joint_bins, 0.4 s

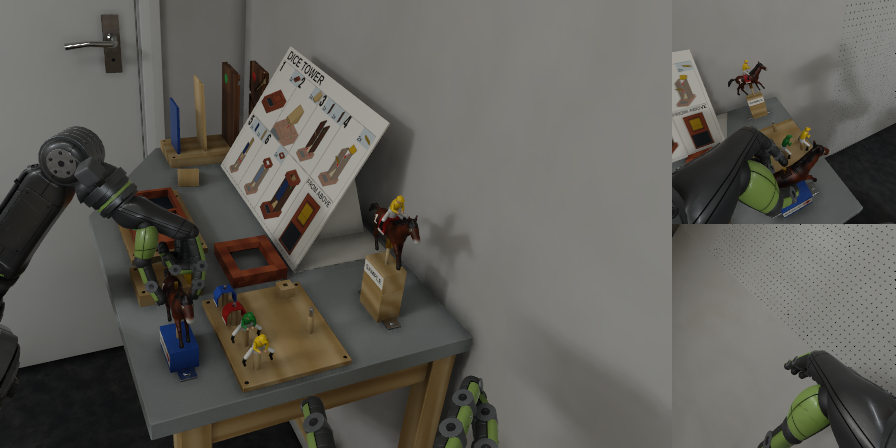R joints 52 21 -35 137 12 -56 119, 414 26 309, 23 96 14, 90 -26 34, 96, tips 15 -12 123, 21 106 124, 4 106 125, -13 107 122, -28 104 102. L joints -34 52 89 127 104 -99 29, 238 425 110, 13 -46 -88, -98 -20 -4, 15, tips 16 -25 124, 15 -68 125, 6 -43 72, -10 -40 63, -21 -39 57. Torso joints 282. Camera 291 -293 655, 18 84 -51, 98 -15 10

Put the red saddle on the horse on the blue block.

128 128 128 128 128 128 128 255 128 128 128 128 128 128 128 128 128 128 128 128 128 128 128 128 132 131 124 130 125 129 54 128 131 128 128 125 128 128 128 129 128 127 129 128 128 129 128
